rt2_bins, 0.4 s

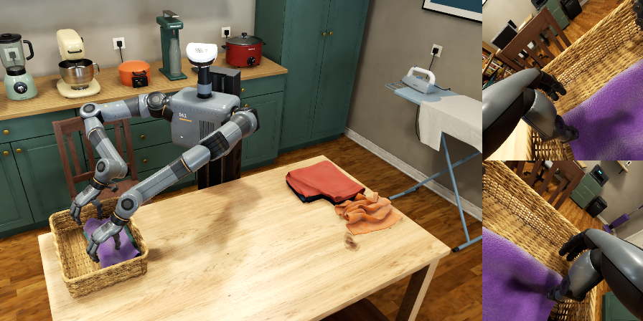R 579 -263 857, 1 -1 -100, 80 -60 1, 64, tips 16 7 124, 27 87 125, 6 87 125, -16 87 121. L 704 -88 856, 1 0 -100, -80 60 -1, 64, tips 17 -6 124, 27 -87 125, 6 -87 125, -16 -87 121. Base. Camera 1532 722 1915, -80 -29 -53, -36 93 3

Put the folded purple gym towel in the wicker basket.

0 129 127 94 126 125 129 85 128 128 128 128 128 128 128 128 128 128 128 128 128 127 94 126 125 129 84 128 128 128 128 128 128 128 128 128 128 128 128 128 128 128
